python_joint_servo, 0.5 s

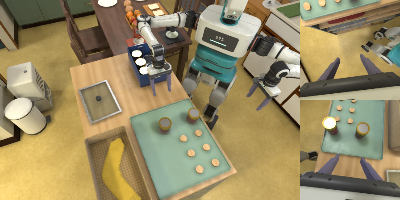R joints 95 46 -87 98 -85 75 -2, 529 -148 148, 20 30 -93, 82 -57 -1, 86. L joints 108 79 -88 128 -75 103 11, 322 330 179, 0 0 -100, -64 -77 0, 84. Torso joints 384. Base. Camera 1158 180 1068, -48 -32 -82, -55 83 0
right.servo_j([1.652, 0.799, -1.519, 1.711, -1.479, 1.305, -0.043])
right.gripper.move(0.086)
left.servo_j([1.889, 1.384, -1.540, 2.235, -1.305, 1.804, 0.194])
left.gripper.move(0.084)
torso.move(0.384)
base.move(0.000, 0.000, 0.000)

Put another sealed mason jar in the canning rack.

right.servo_j([1.628, 0.387, -1.550, 1.246, -1.627, 1.214, 0.227])
left.servo_j([1.889, 1.385, -1.539, 2.235, -1.303, 1.804, 0.193])
